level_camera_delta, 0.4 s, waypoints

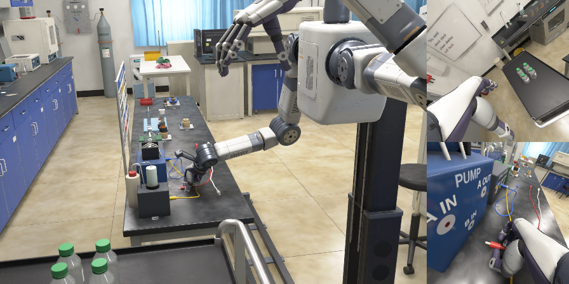R -140 729 1586, -35 94 -5, -15 0 99, 10, tips 18 29 107, 18 65 108, 6 43 74, -10 41 65, -21 38 59. L 71 120 790, 0 100 0, 99 0 13, 96, tips 15 12 123, 21 -106 124, 4 -106 125, -13 -107 122, -28 -104 102. Base. Camera 725, -1 32 95, 100 3 0

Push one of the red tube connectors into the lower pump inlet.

R500501500500496500493t500505500i501495500m500500500r500499500l500500500 L500500500 B500500500
